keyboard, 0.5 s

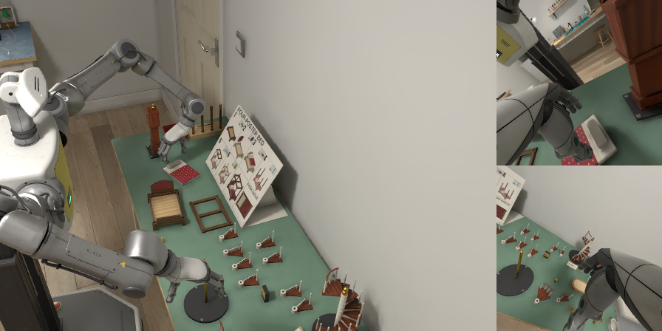R -111 1065 793, 0 100 0, 97 0 25, 104, tips 9 -10 133, 25 112 135, 7 113 135, -11 113 131. L -275 1294 1649, -1 100 0, 79 1 62, 73, tips 11 -6 134, 25 -95 135, 7 -95 135, -11 -96 132. Base. Camera 1376, 2 63 77, 100 -3 0

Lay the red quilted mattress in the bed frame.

L> d1 f8 w6 q5 x1
